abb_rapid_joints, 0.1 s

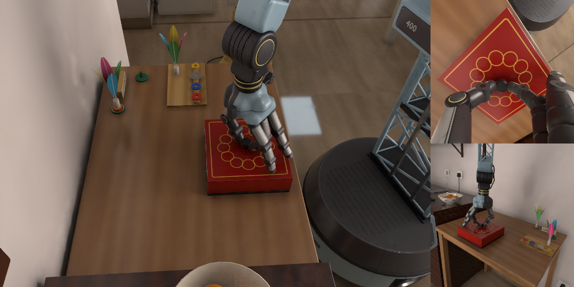R joints 19 43 22 116 -29 28 -95, 629 1 88, -4 4 -100, -49 87 5, 19, tips 0 -24 175, 30 102 174, 0 19 177, -30 95 176. Torso joints 524. Base. Camera 924 576 818, -23 -61 -76, -94 34 0
MoveAbsJ [19.3,43.3,22.5,116.3,-29.0,27.9,-95.3], vmax, fine, tool0;
g_MoveTo 19.4;
Set_thumb [0.0,-23.6,175.1];
Set_index [30.3,101.7,174.2];
Set_middle [0.0,19.1,177.2];
Set_ring [-30.3,94.8,175.7];
Set_torso [523.7];
Set_base [0.0,0.0,0.0];

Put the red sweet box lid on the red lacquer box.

MoveAbsJ [18.8,43.6,21.8,116.5,-29.5,26.8,-94.8], vmax, fine, tool0;
g_MoveTo 4.4;
Set_thumb [0.0,0.9,164.4];
Set_index [30.3,108.3,169.3];
Set_middle [0.0,-18.6,157.3];
Set_ring [-30.3,94.9,175.6];
